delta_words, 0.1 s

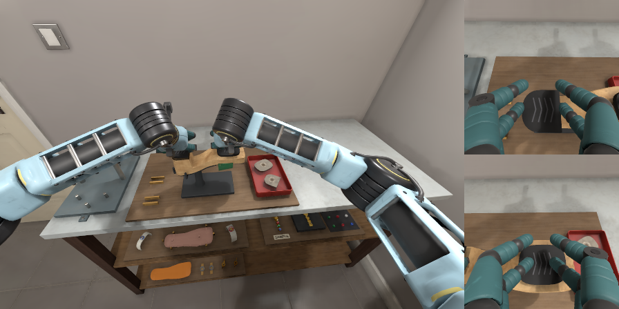R -14 330 463, -7 71 70, 99 0 11, 21, tips 19 -19 131, 19 19 131, -19 19 131, -19 -19 131. L -166 335 448, -7 72 69, 99 0 11, 34, tips 19 25 131, 19 -25 131, -19 -32 132, -19 32 132. Base. Camera 537, 0 64 77, 100 0 0

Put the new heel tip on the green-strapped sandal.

R down 2 away 1 tipaway 0 open 1t500500500i500501500m500500500r500501500 L down 2 tipaway 0 open 4t500505500i500495500m500533487r500466487 B500500500
